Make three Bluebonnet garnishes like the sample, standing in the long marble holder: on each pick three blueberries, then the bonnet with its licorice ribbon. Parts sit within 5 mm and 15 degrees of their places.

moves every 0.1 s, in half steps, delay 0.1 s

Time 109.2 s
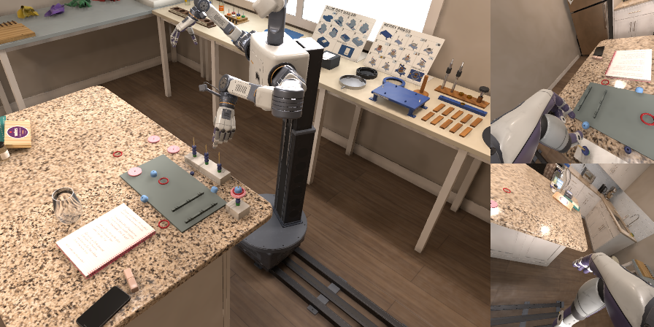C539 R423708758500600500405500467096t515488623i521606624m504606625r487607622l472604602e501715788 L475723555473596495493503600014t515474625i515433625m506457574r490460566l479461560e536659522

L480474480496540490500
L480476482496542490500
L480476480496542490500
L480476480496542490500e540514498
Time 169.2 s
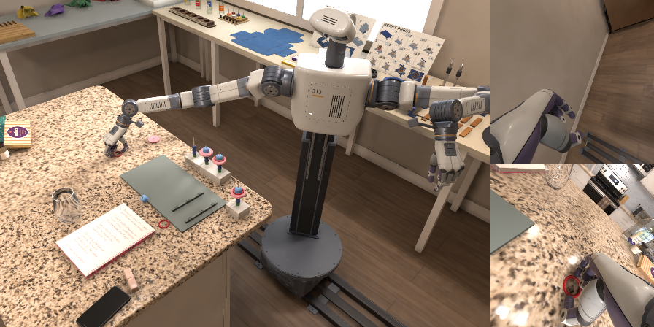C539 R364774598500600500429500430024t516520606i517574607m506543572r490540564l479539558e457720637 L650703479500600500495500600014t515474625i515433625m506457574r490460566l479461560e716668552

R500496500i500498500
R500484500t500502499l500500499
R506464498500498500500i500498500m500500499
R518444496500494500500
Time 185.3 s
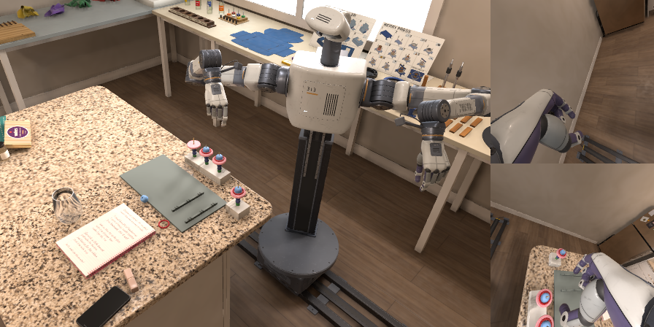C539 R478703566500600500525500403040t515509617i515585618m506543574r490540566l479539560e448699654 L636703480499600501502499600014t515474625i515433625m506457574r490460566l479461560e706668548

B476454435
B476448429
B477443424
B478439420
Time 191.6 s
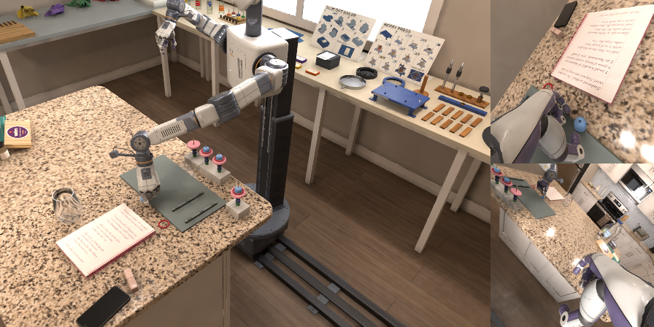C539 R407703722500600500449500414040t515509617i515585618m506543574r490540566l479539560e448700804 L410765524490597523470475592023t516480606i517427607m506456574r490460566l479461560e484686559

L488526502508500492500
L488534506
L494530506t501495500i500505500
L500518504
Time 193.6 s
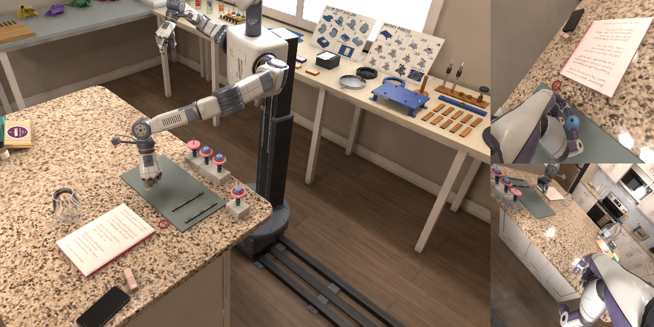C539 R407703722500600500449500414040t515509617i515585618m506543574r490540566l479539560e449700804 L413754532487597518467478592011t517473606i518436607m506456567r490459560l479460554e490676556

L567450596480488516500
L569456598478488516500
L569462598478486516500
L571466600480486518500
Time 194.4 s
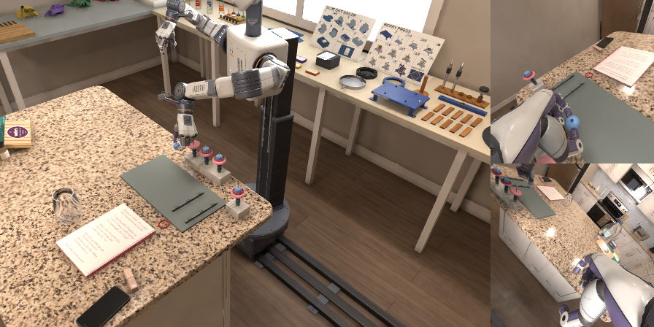C539 R407703722500600500449500414040t515509617i515585618m506543574r490540566l479539560e448700804 L438737568464592487455496589011t517473606i518436608m506456566r490458560l479460554e503659553

L556492578490492508500
L542498560494494504500
L524502538496498502500
L512502518
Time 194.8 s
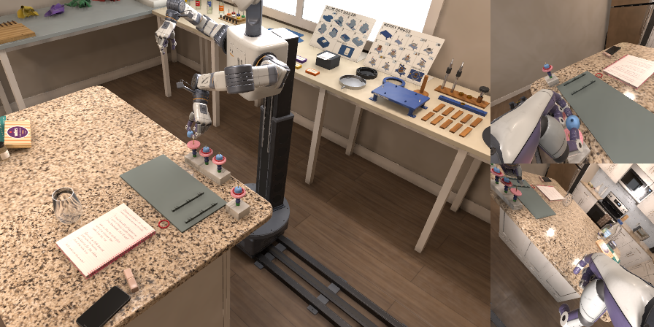C539 R407703722500600500449500414040t515509617i515585618m506543574r490540566l479539560e448700804 L449735583459588478451499587011t517473606i518436608m506456566r490458560l479460554e496658557

L504502506
hold
hold
L500508500504500500500
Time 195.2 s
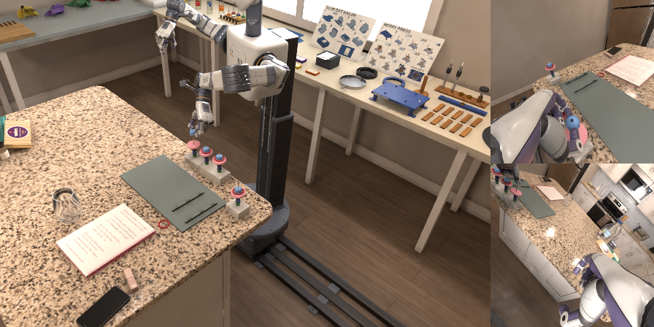C539 R407703722500600500449500414040t515509617i515585618m506543574r490540566l479539560e448700804 L451735585459588477451500587011t517473606i518436608m506456566r490458560l479460554e495658558

L500516500508500502500
L500524500508500504500e504510494
L500530500
L500534500
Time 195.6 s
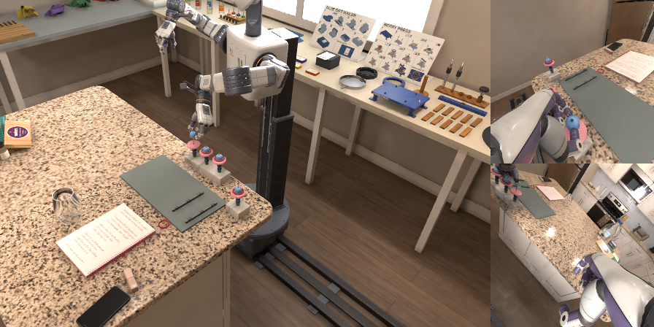C539 R407703722500600500449500414040t515509617i515585618m506543574r490540566l479539560e448700804 L450738586457588480451496587011t517473606i518436608m506456566r490458560l479460554e496659557

L500538500
L500536500
L500532500i501503499
L500522500t500499500i500501500
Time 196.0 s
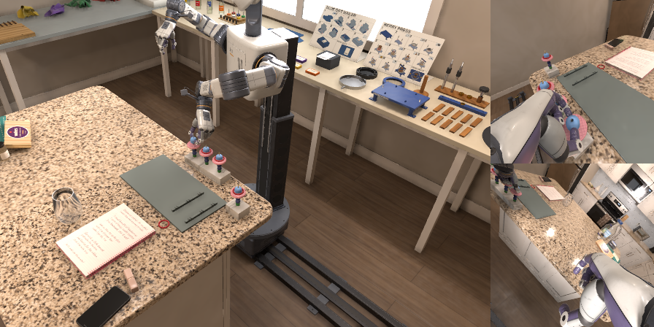C539 R407703722500600500449500414040t515509617i515585618m506543574r490540566l479539560e449699804 L450745586457588480451496587011t517473606i518436608m506456566r490458560l479460554e493663557

L500512500t500501500i500499500
Lt499504500i499497500
Lt499506501i499495500
Lt499507500i499493500m500500504r500500502l500500502
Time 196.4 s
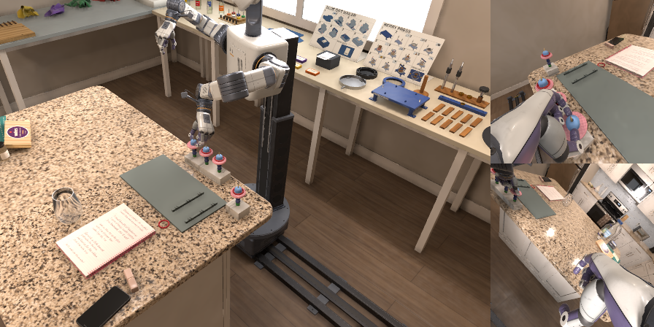C539 R407703722500600500449500414040t515509617i515585618m506543574r490540566l479539560e449699804 L450747586457588480451496587015t517475607i517433608m506456566r490458560l479460554e492665557

Lt500503500m500500506r500500503l500502503
Lt500500499m500500506r500499503
L500486500r500500502l501501503
L500462500m500500502r500500502
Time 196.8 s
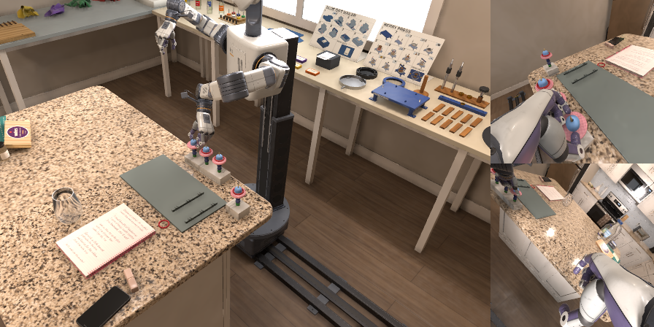C539 R407703722500600500449500414040t515509617i515585618m506543574r490540566l479539560e449699804 L450748586457588480451495587022t516479607i516427608m506456573r490458563l478462557e492665557

L498446494t499507502i499493502
L496446482502500498500r500501501l500499501
L492460454502500494500r500501501
L484478420504500492500
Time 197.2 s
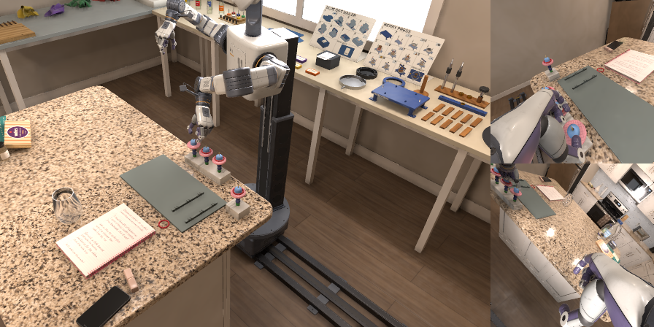C539 R407703722500600500449500414040t515509617i515585618m506543574r490540566l479539560e449699804 L450738584458589481451495587031t516485608i516421610m506456574r490459565l479461559e496660556

L481498394504500490500r500501501e572498470
L479512382506500486500
L477518380506500484500
L475522380506500484500e540536478
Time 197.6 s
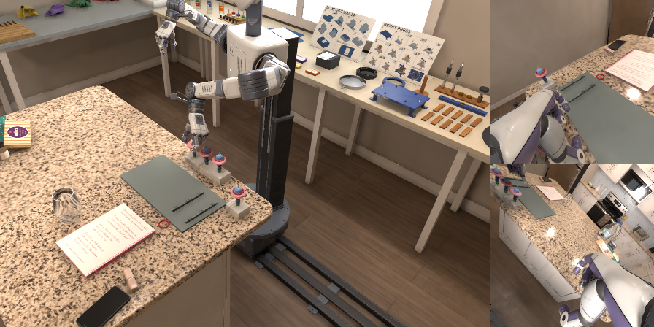C539 R407703722500600500449500414040t515509617i515585618m506543574r490540566l479539560e449699804 L447738563465592484451496587032t515486608i515420610m506456574r490460566l478461559e509659551

L475528382506500482500e524540482
L477532380508500482500e510538488
L475534382508502482500e500542490
L475538382508502482500e488542494
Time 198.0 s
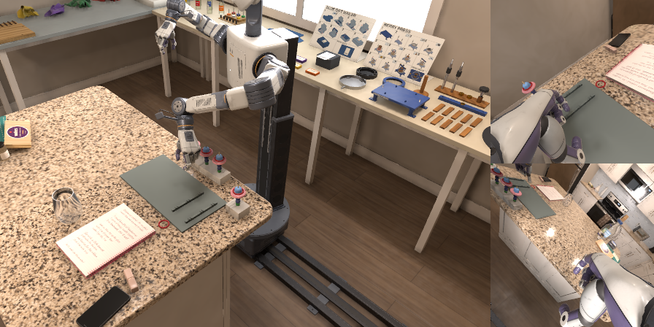C539 R407703722500600500449500414040t515509617i515585618m506543574r490540566l479539560e448700804 L443743541476597490450497587032t515486608i515420610m506456574r490460566l479461559e515666548

L475542384506500480500
L473544386506500482500
L473548390506500482500
L473552390506502484500
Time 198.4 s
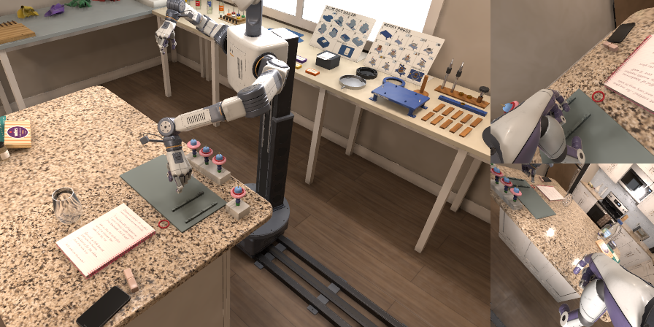C539 R407703722500600500449500414040t515509617i515585618m506543574r490540566l479539560e448700804 L439751518489599495450498587032t515486608i515420610m506456574r490460566l479461559e510673547

L475556398506500486500
L477560412504500490500
L478556434502500492500
L482548460
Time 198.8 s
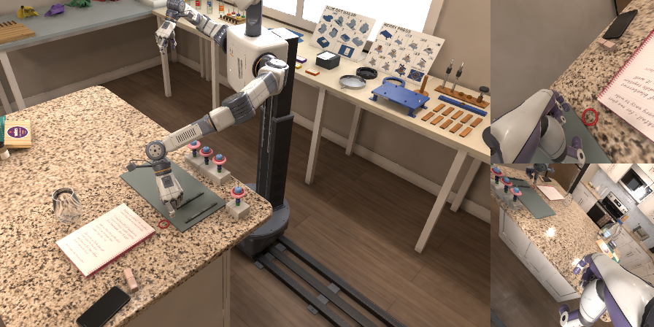C539 R407703722500600500449500414040t515509617i515585618m506543574r490540566l479539560e448700804 L435762499498600500450499587032t515486608i515420610m506456574r490460566l479461559e497683551

L488532482
L494518496
L498506500498500500500
hold
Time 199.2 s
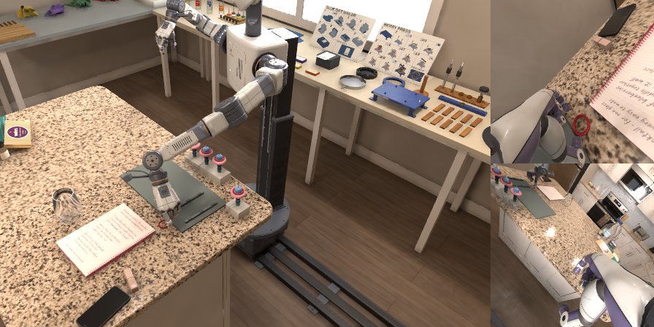C539 R407703722500600500449500414040t515509617i515585618m506543574r490540566l479539560e448699804 L433767495499600500450500587032t515486608i515420610m506456574r490460566l479461559e490690555

hold
L494512500
L490524500
L492530500
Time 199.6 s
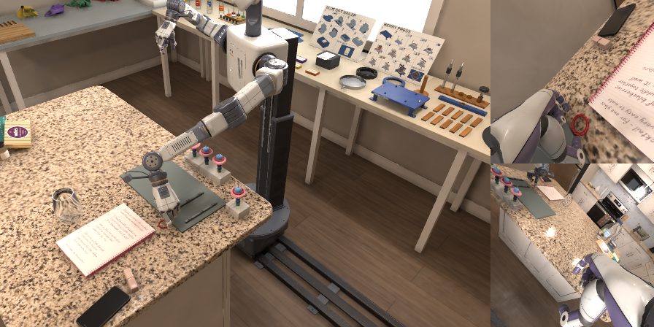C539 R407703722500600500449500414040t515509617i515585618m506543574r490540566l479539560e448700804 L433769495500600500450500587032t515486608i515420610m506456574r490460566l479461559e489691556

L496526500t500499500
L500518500t500497500i500502500m500500499r500500499l500500499
L500514500t501496498i501504498m500500501r500500501l501500500
Lt501496498i501504498m500500501r500500501
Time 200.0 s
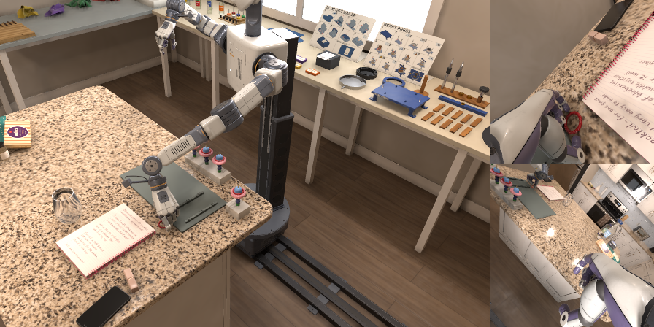C539 R407703722500600500449500414040t515509617i515585618m506543574r490540566l479539560e448700804 L432773495500600500450500587030t516484608i516421610m506456573r490460565l478461559e487695558

L498508500i501504498l500500501
Lt501495500i501505500
Li500505500
Lt500501500i499500500
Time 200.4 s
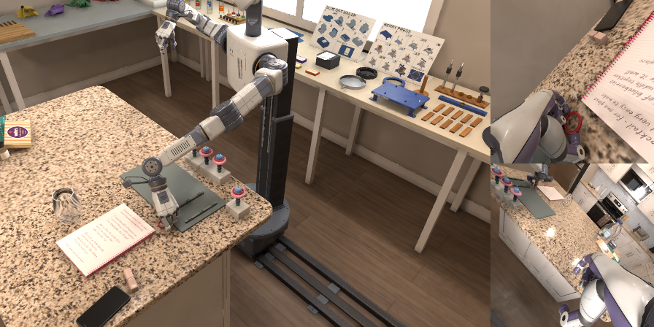C539 R407703722500600500449500414040t515509617i515585618m506543574r490540566l479539560e448700804 L432774495500600499450500587024t517480607i517426607m506456575r490460566l478461560e486696558

Lt500500499i500501499m500500498r500500498l501500498
Lm500500497r500500497
Lt500498500m500500497r500500497l500500497
Lm500500497r500499498
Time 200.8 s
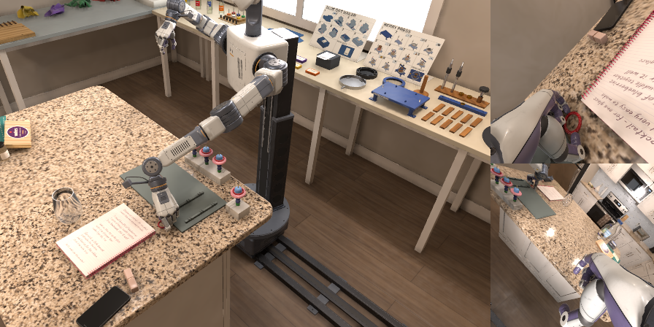C539 R407703722500600500449500414040t515509617i515585618m506543574r490540566l479539560e449700804 L432774495500600500450500587024t517480606i517427607m506456572r490460564l479461558e486696558

L500496500
L500482500
L502462506500502500500i500502501m500500499r500500499l501500499
L504442518i500502500
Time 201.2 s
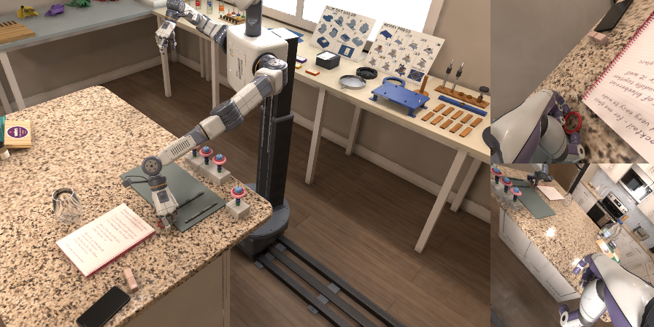C539 R407703722500600500449500414040t515509617i515585618m506543574r490540566l479539560e449700804 L432772495500600500451500587023t517480606i517426607m506456570r490459563l478461557e487696558

L512432540500504498500r500500499
L516426566502506500500t500498499i501503499
L519430586502508500500
L523436600502508500500i500502500
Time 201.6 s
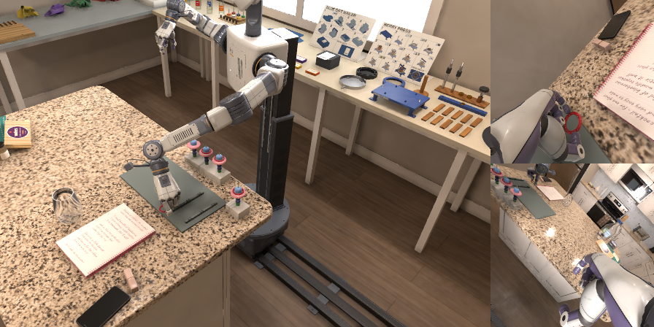C539 R407703722500600500449500414040t515509617i515585618m506543574r490540566l479539560e449700804 L434759504500600500453500589022t516479606i517428607m506456569r490459562l479461556e495684553

L525446606500508498500e546444486
L523452608500510498500e538450492
L523456612502510498500
L525462614502510498500
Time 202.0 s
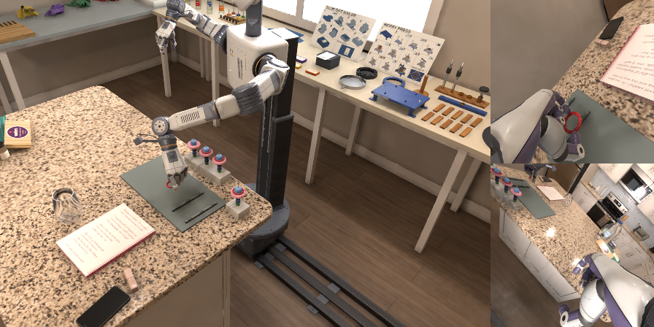C539 R407703722500600500449500414040t515509617i515585618m506543574r490540566l479539560e449700804 L438749525500600499459501591022t517479606i517427608m506456569r490459562l479461556e505672549

L525466616502510500500
L525468616502512500500
L525470614502510498500
L525472616502510498500
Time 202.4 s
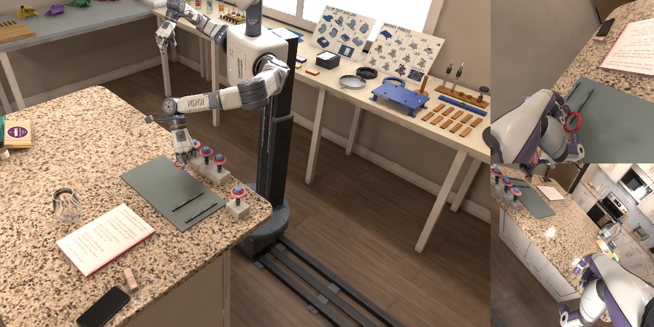C539 R407703722500600500449500414040t515509617i515585618m506543574r490540566l479539560e449700804 L443742547499600499466500594022t517479606i517428607m506456569r490459562l479461556e509667549

L525478618502510498500
L525480620502510500500e472476518
L523484614502508498500
L521488606502506498500
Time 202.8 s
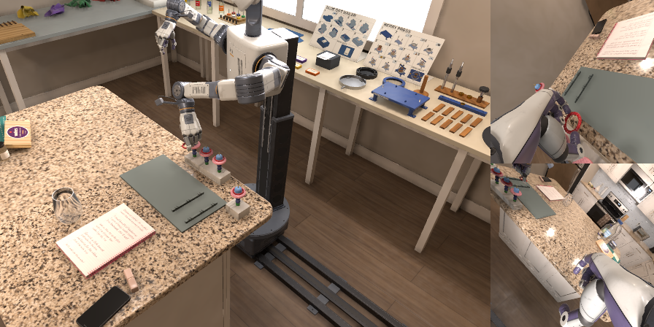C539 R407703722500600500449500414040t515509617i515585618m506543574r490540566l479539560e448700804 L448737569499600499472500596021t517479606i517428607m506456569r490459562l479461556e507663551

L517494588502504498500
L514500564e466488520
L508502538502502500500e476482520
L504502516e490488510
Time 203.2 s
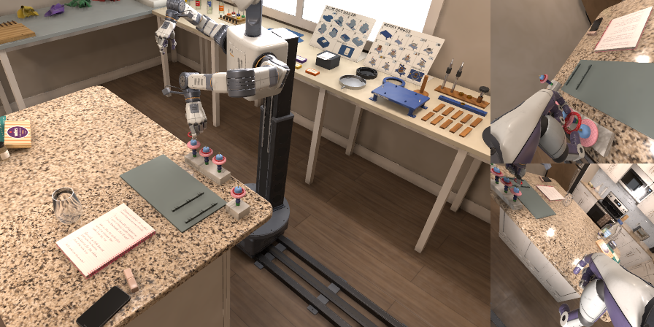C539 R407703722500600500449500414040t515509617i515585618m506543574r490540566l479539560e448700804 L451736585500600500474500597021t517479606i517428607m506456569r490459562l479461556e499660555

hold
hold
hold
L496512500498500498500t500499500i501503499
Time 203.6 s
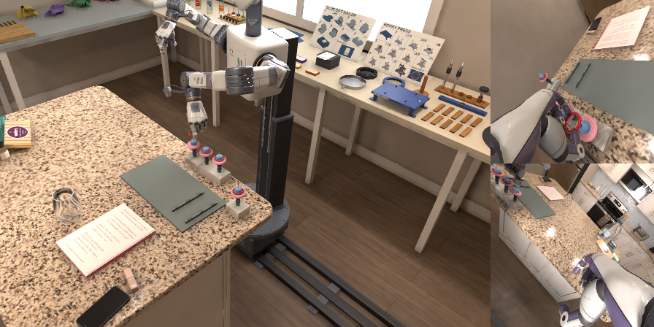C539 R407703722500600500449500414040t515509617i515585618m506543574r490540566l479539560e449699804 L451736586500600500475500597021t517479606i517428607m506456569r490459562l479461556e498658556

L496522502496500498500
L496528502
L498530500
L500532500
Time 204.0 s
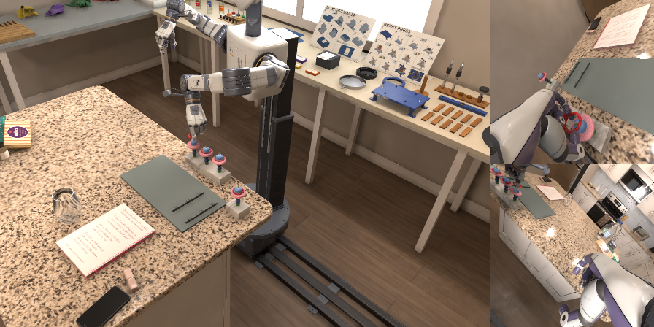C539 R407703722500600500449500414040t515509617i515585618m506543574r490540566l479539560e449700804 L451740586501600498475502597021t517479606i517429607m506456569r490459562l479461556e495660557

L500534500
L500530500
L500526500t500499500i500501500
L500516500
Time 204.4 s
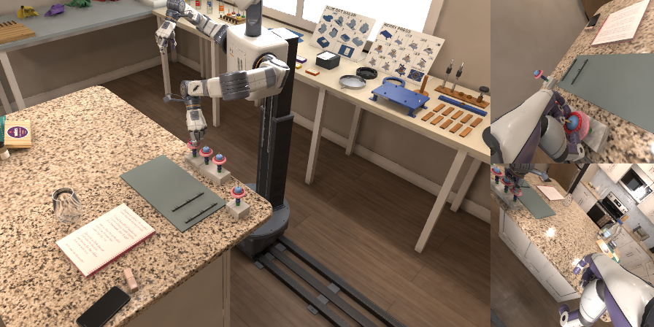C539 R407703722500600500449500414040t515509617i515585618m506543574r490540566l479539560e449699804 L451746586501600498475502597021t517479606i517429607m506456569r490459562l479461556e493664557

L500508500t500501500i500499500
Lt498503500i500497500
Lt499505500i500496499
hold
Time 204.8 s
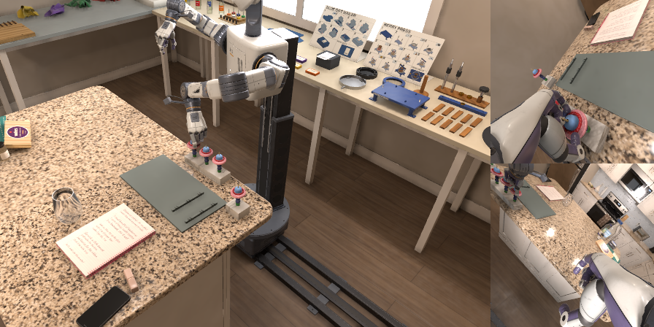C539 R407703722500600500449500414040t515509617i515585618m506543574r490540566l479539560e449700804 L451748586501600498475502597025t515481607i517426608m506456569r490459562l479461556e493665557

Lt501502500m500500502r500500501l500500501
Li499499501m500500503r500500502l500500502
L500488500m500500504
L500464500r500500502l500500502
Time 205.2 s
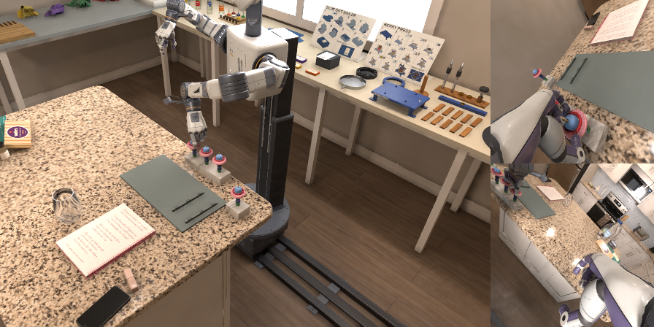C539 R407703722500600500449500414040t515509617i515585618m506543574r490540566l479539560e449700804 L451748586501600498475502597029t516484607i516423607m506456572r490459563l479461557e493665557

L504440496500506500500t499506508i499491513r500500502l500500502
L510422490500514500500t500513516i499479518m500500501
L518422482500524500500t497525514i500477512
L524430474500534500500t500521507e580458480
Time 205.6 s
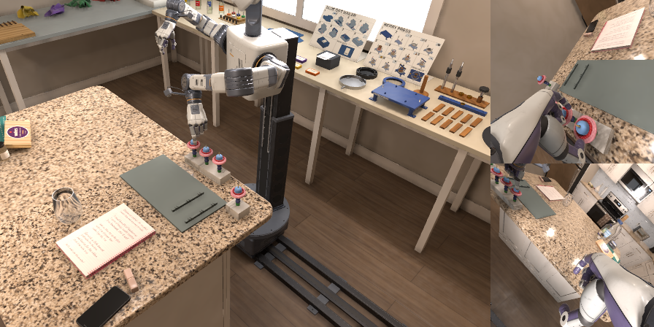C539 R407703722500600500449500414040t515509617i515585618m506543574r490540566l479539560e449700804 L452736585500600498481502598048t516494620i515404625m506456574r490459565l478461559e497660556

L528442468500540500500t500513501i500494499e590472477
L530450466500540500500i500497499
L530456466500540498500t500502500
L528460468500540498500
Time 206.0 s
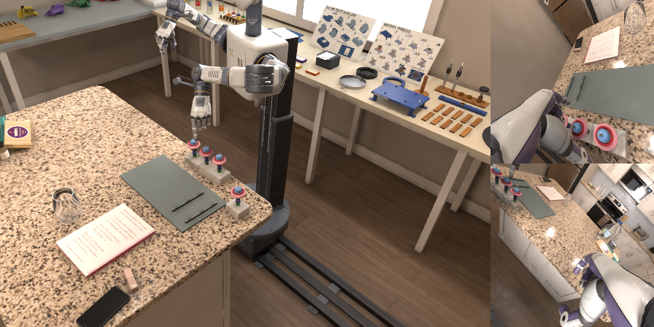C539 R407703722500600500449500414040t515509617i515585618m506543574r490540566l479539560e449699804 L457725579500600499506501600071t515512623i515395624m506456574r490459565l478461559e514654551

L528462468500540500500
L528462468500540500500
L528462468500540500500
L530462466502540500500
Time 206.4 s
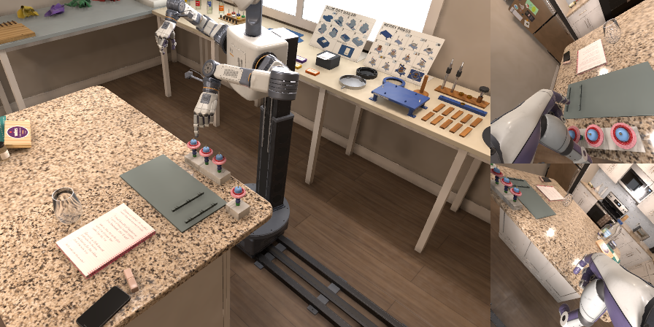C539 R407703722500600500449500414040t515509617i515585618m506543574r490540566l479539560e449699804 L463717573500600499533501594071t515512623i515395624m506456574r490459565l478461559e534657548

L530462464502540500500
L532460462500540500500
L534460460500540500500
L536460460500536500500
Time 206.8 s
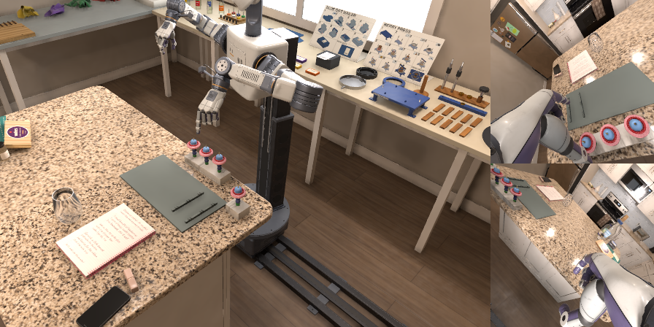C539 R407703722500600500449500414040t515509617i515585618m506543574r490540566l479539560e449699804 L469710566500600500557500582071t515512623i515395624m506456574r490459565l478461559e554667547

L532466464500528500500
L526472472500520500500
L516482482500512500500
hold
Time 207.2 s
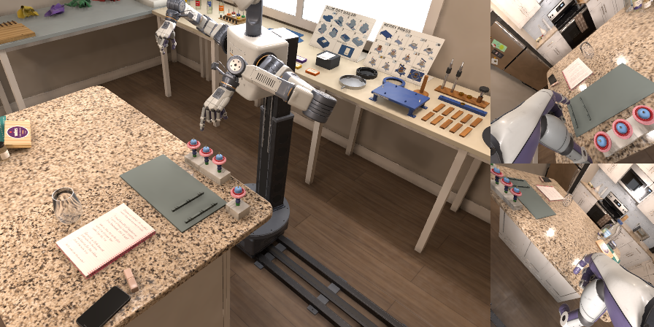C539 R407703722500600500449500414040t515509617i515585618m506543574r490540566l479539560e449699804 L475703560500600500571500571071t515512623i515395624m506456574r490459565l478461559e567678550

L502498498
hold
hold
hold
